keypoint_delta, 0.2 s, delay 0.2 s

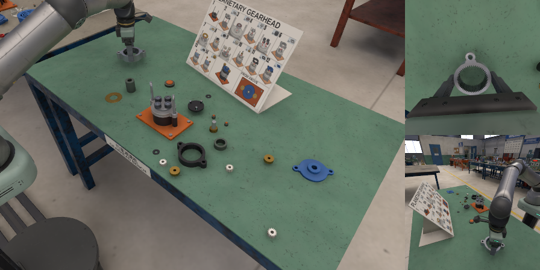R -278 642 1116, 0 100 0, 15 0 -99, 82. Base. Camera 1509, 2 71 71, 100 -3 0

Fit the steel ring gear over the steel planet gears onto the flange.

R532433432517500487482501513 B500500500
